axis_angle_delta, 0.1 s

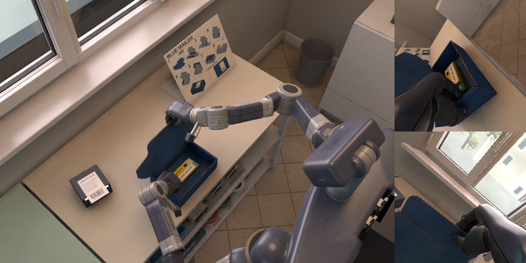R 635 -32 272, 35 3 -93, 93 9 36, 0, tips 16 39 124, 24 51 125, 5 51 124, -12 50 122, -28 52 110. L 539 111 61, 26 0 -97, 0 100 0, 4, tips 15 -35 124, 23 -53 126, 4 -54 125, -12 -54 121, -28 -50 109. Base. Camera 34 567 1458, 35 -44 -83, -77 -63 1

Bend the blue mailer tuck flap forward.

right position: -0.2 0.0 0.0; rotation: 0.13 -0.99 -0.03 8.8; thumb: 0.3 3.3 -1.7; index: -0.5 -1.7 -0.8; middle: 0.0 -0.7 -0.3; ring: 0.1 -0.6 -0.3; little: 0.1 -0.4 -0.1
left position: -0.1 0.0 -0.2; rotation: 0.24 0.69 0.68 0.1; gripper: 0.0; thumb: 0.4 -3.4 -1.7; index: -0.4 2.0 -0.9; middle: 0.1 0.8 -0.4; ring: 0.0 0.3 -0.1; little: 0.1 0.2 -0.1
base: 0.0 0.0 0.0
